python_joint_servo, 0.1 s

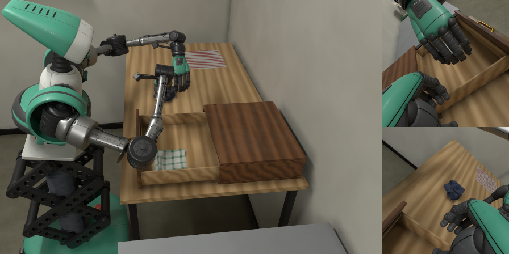R joints 79 26 -55 108 86 -83 -13, 426 46 171, -1 0 -100, 4 100 0, 37, tips 15 21 125, 21 73 126, 4 73 125, -12 74 121, -28 76 109. L joints 88 50 -63 90 111 -85 -52, 520 159 171, 0 1 -100, 4 100 1, 37, tips 14 -21 124, 21 -73 125, 4 -73 125, -13 -74 122, -28 -75 109. Torso joints 191. Base. Camera 298 -1216 967, 17 79 -59, 98 -19 2
right.servo_j([1.371, 0.454, -0.963, 1.891, 1.500, -1.445, -0.229])
right.gripper.move(0.037)
right.move_thumb(0.015, 0.021, 0.125)
right.move_index(0.021, 0.073, 0.126)
right.move_middle(0.004, 0.073, 0.125)
right.move_ring(-0.012, 0.074, 0.121)
right.move_little(-0.028, 0.076, 0.109)
left.servo_j([1.544, 0.875, -1.093, 1.579, 1.941, -1.489, -0.907])
left.gripper.move(0.037)
left.move_thumb(0.014, -0.021, 0.124)
left.move_index(0.021, -0.073, 0.125)
left.move_middle(0.004, -0.073, 0.125)
left.move_ring(-0.013, -0.074, 0.122)
left.move_little(-0.028, -0.075, 0.109)
torso.move(0.191)
base.move(0.000, 0.000, 0.000)

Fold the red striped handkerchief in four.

right.servo_j([1.373, 0.451, -0.964, 1.886, 1.500, -1.446, -0.230])
left.servo_j([1.543, 0.875, -1.093, 1.575, 1.941, -1.489, -0.910])
left.move_thumb(0.015, -0.021, 0.124)
left.move_ring(-0.013, -0.073, 0.122)
base.move(0.009, 0.056, 0.007)
